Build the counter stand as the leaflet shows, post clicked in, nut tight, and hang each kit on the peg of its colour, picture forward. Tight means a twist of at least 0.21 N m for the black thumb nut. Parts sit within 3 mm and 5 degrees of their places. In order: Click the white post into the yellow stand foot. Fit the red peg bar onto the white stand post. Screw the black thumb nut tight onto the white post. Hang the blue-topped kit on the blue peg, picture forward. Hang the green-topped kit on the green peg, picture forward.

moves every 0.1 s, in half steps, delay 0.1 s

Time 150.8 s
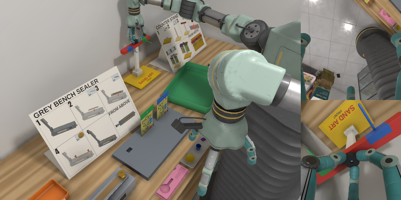C541 R476668560499600500404499526021t500483644i518509644m490514643e544617540 L535624334500600500449500586142t500582647i571459647m429459647e600578310

hold
Rt500515492i475490486m515481489
R505510492500508498500
R505510492500520498500
R505510492500530500500i474490486m515480488
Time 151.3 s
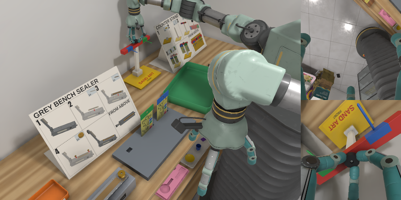C541 R476668560499600500404499529021t500483644i518509644m489514643e544617540 L535624334500600500449500586142t500582647i571459647m429459647e600578310

R505510492498536500500
R505510492498532498500
hold
R505510492500510498500i474491485m514479488
hold
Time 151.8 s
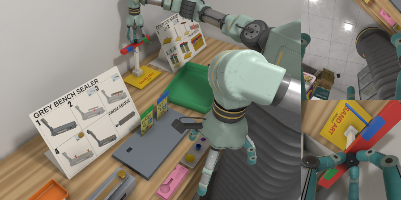C541 R476668560499600500412499547021t500482644i518509644m490514643e544617540 L535624334500600500449500586142t500582647i571459647m429459647e600578310

hold
hold
R506498498500500500500t501515492i473492486m513478488
hold
hold
hold
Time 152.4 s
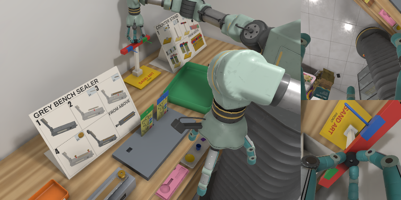C541 R476668560499600501412499547021t500482644i518509645m489513643e545617540 L534624334500600500449500586142t500582647i571459647m429459647e600578310

Rt501516492i472493485
R506496498500500500500
hold
hold
R508498498
hold
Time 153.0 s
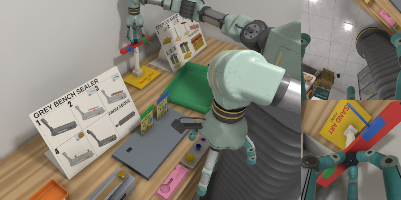C541 R476668560499600501411499546021t500481645i517509644m488512644e545617540 L534624333500600500449500586142t500582647i571459647m429459647e600578310

R508500498500494500500
R508508494498474498500
R505508492498464498500t501510495i485495493m509490494
R505496492t500501500i499499500m501499500
R504490496500486500500t500499500i502500500m500501500
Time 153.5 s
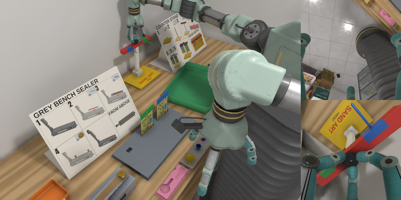C541 R477668559500600500406500534021t500481645i516510644m487511644e544617540 L535624333500600500449500586142t500582647i571459647m429459647e600578310

R504490498t500498500i503500500m499502500
hold
hold
R508482496
R510456493500498500500
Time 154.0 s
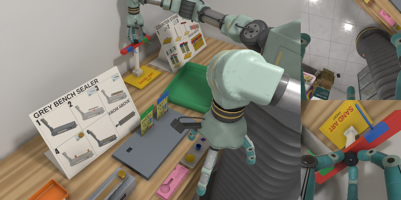C541 R476667559500600500405500530026t500479645i519510645m486513644e544617540 L534624334500600500449500586142t500582647i571459647m429459647e600578310

R512440475500488500500i500501501m497500501
R521444445500472500500t500498501i501502501m495499501
R533460412502458500500t500497501i502502501m494499502
R543478387500446500500t500497501i502502501m495500502
R548492373498440500500t500498501i501501501m497500501
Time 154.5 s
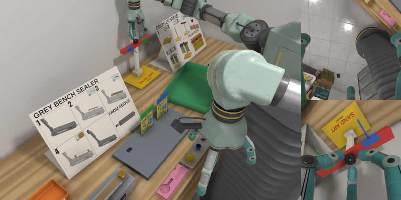C541 R478658552500600501402499518029t500477645i520511645m482513645e547613542 L534624334500600500449500586142t500582647i571459647m429459647e600578310

R550504367498436498500m498500501
R548512367498436498500e512496507
R546520367498436498500
R544526369498436500500m500499500
R544530371498436500500
